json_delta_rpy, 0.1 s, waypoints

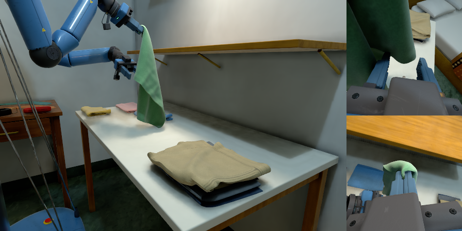R 550 -96 475, 84 0 -54, 23 -91 35, 4. L 515 -105 273, 12 -89 -44, -99 -14 0, 52. Base. Camera 102 -1091 350, 52 82 -25, 85 -53 0

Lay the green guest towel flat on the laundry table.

{"right": {"position": {"x": 0.0, "y": -0.6, "z": -0.1}, "rotation": {"roll": 0.0, "pitch": 0.1, "yaw": 0.1}, "grip": 0.03}, "left": {"position": {"x": -4.0, "y": -0.3, "z": -0.4}, "rotation": {"roll": 0.1, "pitch": 0.0, "yaw": 0.2}, "grip": 0.18}, "base": {"forward": 0.4, "left": -0.8, "turn_left": 0.0}}
